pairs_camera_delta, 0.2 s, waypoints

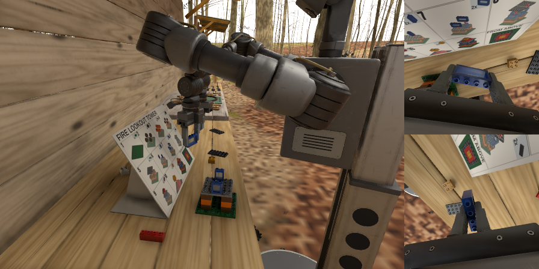R -12 -40 1037, -1 94 34, -92 -14 38, 15. L -43 21 864, -1 94 34, 55 -28 79, 63. Base. Camera 1237, 1 -94 -34

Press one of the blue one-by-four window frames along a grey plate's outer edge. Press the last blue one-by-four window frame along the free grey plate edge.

R: position x=+1 y=+0 z=+1 rotation rx=+0.0 ry=+0.0 rz=+0.1 grip=-15 | L: position x=+1 y=+0 z=+0 rotation rx=-0.1 ry=+0.0 rz=+0.1 grip=-10 | base forward=-27 left=-1 turn_left=+6.9
